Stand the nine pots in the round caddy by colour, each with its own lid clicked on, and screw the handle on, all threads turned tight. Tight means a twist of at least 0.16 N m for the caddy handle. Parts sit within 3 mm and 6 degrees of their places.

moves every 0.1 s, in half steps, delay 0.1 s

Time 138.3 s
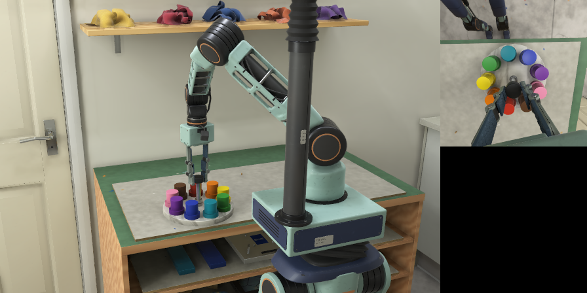C519 R473655634499600500412499453036e492537562

hold
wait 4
R502496501501500498500
hold
hold
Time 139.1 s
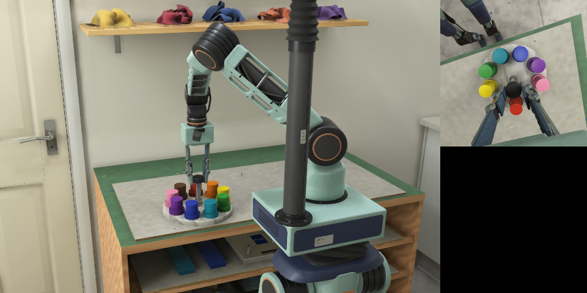C519 R473656634500600500405500470036e489540560

R502496501501454498510
R502496501500408500509
R502498501500392500500
R500500500500394500500
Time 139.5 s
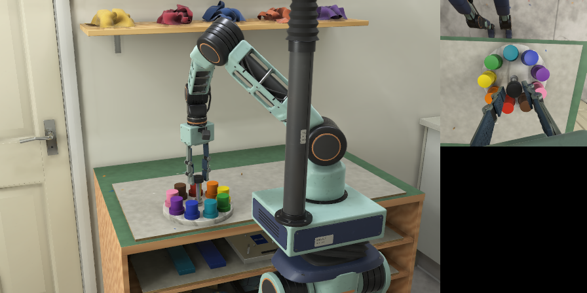C519 R473655634500600500426500432046e492537562

R499500497498392499500
R500500500498392499500
R500500500500392500500
R498500499499390502500e526484523
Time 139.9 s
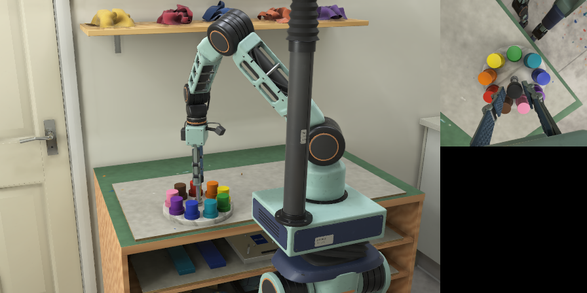C519 R473655634500600500499500400045e498532568

R498500499499392502500
R500500500500394500500
R503500499500392500500
R501500498498392499500
